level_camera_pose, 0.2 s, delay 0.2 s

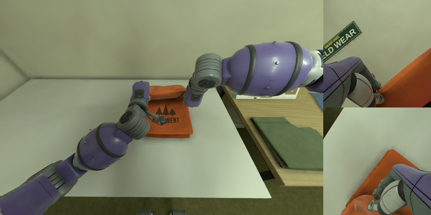R 133 334 383, -2 46 89, 1 89 -46, 0, tips 20 34 125, 21 52 126, 3 47 125, -13 48 121. L -69 330 379, -2 72 70, 2 70 -72, 1, tips 15 -35 124, 21 -51 126, 5 -51 128, -13 -49 123. Base. Head 0 49. Camera 1338, 0 75 66, 100 0 0
R533584346498546589501589454000t500500500i500500500m500500500r500500500 L483582345498572570502570428001t500500500i500500500m500500500r500500500 B500500500 E500500

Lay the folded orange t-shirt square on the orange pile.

R533591339498548588501588452000t501543477i498475487m502489493r500499501 L483590338497570571502571430000t506459478i497527486m500516491r500501499 E500499
